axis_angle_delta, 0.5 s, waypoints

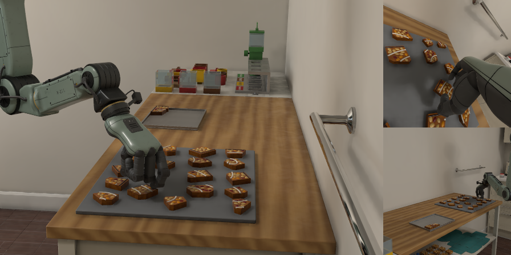R 419 -384 32, 0 0 -100, 59 -81 0, 29, tips 22 23 129, 22 90 131, 8 52 89, -13 48 79. Base. Camera 331 -1643 513, 15 95 -26, 99 -15 1

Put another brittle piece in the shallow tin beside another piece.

position: 0.1 -0.1 -1.3; rotation: -0.80 -0.59 -0.13 0.1; gripper: 2.9; thumb: 0.0 0.0 0.0; index: 0.0 0.0 0.0; middle: 0.0 0.1 -0.1; ring: 0.0 0.0 0.0
base: 0.0 0.0 0.0
